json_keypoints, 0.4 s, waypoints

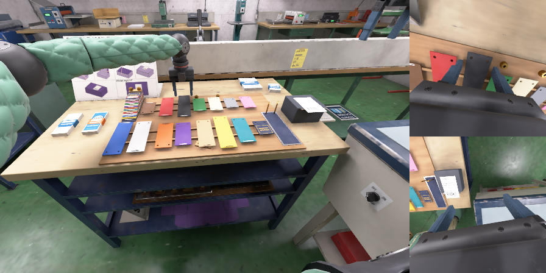R 599 -718 309, 0 0 -100, 0 -100 0, 110. L 893 -100 43, 0 0 -100, -13 -99 0, 66. Camera 143 -26 400, 74 -18 -65, -24 -97 0
{"right": {"points": [599.1, -718.3, 428.6, 599.0, -653.1, 308.8, 599.0, -783.1, 308.5]}, "left": {"points": [892.9, -100.0, 163.0, 887.2, -142.5, 42.9, 898.7, -57.1, 43.1]}}

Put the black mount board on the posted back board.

{"right": {"points": [599.9, -718.5, 428.2, 599.7, -653.2, 308.4, 599.6, -783.2, 308.0]}, "left": {"points": [893.4, -101.0, 146.6, 887.2, -143.4, 26.6, 899.5, -58.1, 26.7]}}
